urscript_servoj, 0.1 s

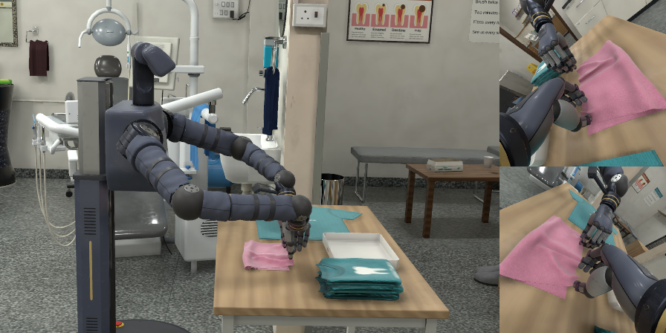R joints 56 55 -62 78 117 -71 -77, 538 -269 47, 1 16 -99, 7 98 16, 27, tips 15 26 124, 21 68 125, 4 68 126, -12 68 122, -27 70 109. L joints 72 14 -92 76 96 -38 -31, 532 -113 22, 2 -15 -99, -13 98 -15, 27, tips 15 -26 124, 21 -68 126, 4 -68 125, -12 -69 122, -27 -70 109. Torso joints 556. Base. Camera 378 -2135 705, 1 98 -21, 100 -1 3
servoj([0.9835, 0.9585, -1.0773, 1.3549, 2.0401, -1.2373, -1.3423]) # right
rq_move(184) # right
set_thumb([0.015, 0.026, 0.124]) # right
set_index([0.021, 0.068, 0.125]) # right
set_middle([0.004, 0.068, 0.126]) # right
set_ring([-0.012, 0.068, 0.122]) # right
set_little([-0.027, 0.070, 0.109]) # right
servoj([1.2648, 0.2443, -1.6051, 1.3330, 1.6822, -0.6680, -0.5346]) # left
rq_move(183) # left
set_thumb([0.015, -0.026, 0.124]) # left
set_index([0.021, -0.068, 0.126]) # left
set_middle([0.004, -0.068, 0.125]) # left
set_ring([-0.012, -0.069, 0.122]) # left
set_little([-0.027, -0.070, 0.109]) # left
set_torso([0.556])
set_base([0.000, 0.000, 0.0000])

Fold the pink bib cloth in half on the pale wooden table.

servoj([1.0084, 0.9146, -1.0614, 1.2492, 2.0808, -1.3490, -1.4435]) # right
rq_move(182) # left
set_thumb([0.015, -0.025, 0.125]) # left
set_little([-0.028, -0.071, 0.110]) # left
